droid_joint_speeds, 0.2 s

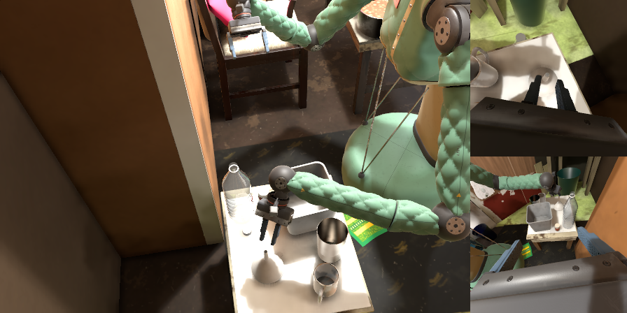R joints 27 18 -12 119 84 -99 137, 648 -69 832, -6 84 -54, 99 12 7, 110. L joints 9 44 -18 110 8 -93 -102, 696 518 544, 35 51 -79, 82 -57 0, 29. Torso joints 491. Camera 754 1245 1866, 0 -64 -77, -99 12 -10

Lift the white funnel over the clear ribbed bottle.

[0.00, 0.00, 0.00, 0.00, 0.00, 0.00, 0.00, 0.00, -0.01, -0.05, -0.02, -0.14, -0.06, 0.06, 0.08, 0.76, 0.000]
